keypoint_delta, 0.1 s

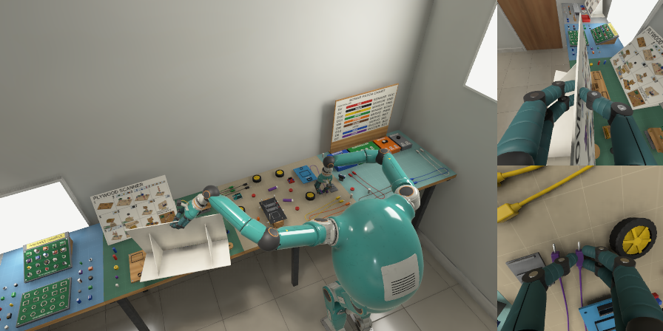R 333 1468 1394, -12 99 -2, -98 -12 -13, 6, tips 0 -12 144, 12 11 146, -12 11 146. L -419 1089 893, -78 62 -11, -15 -2 99, 0, tips 0 6 144, 12 -11 145, -12 -5 146. Base. Camera 2305, -6 66 75, 100 8 0

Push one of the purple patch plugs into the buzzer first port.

R504494502495499499506501500t500530481i500475487m500476487 L501499500499500500499500500t500474483i500518491m500530480 B500500500
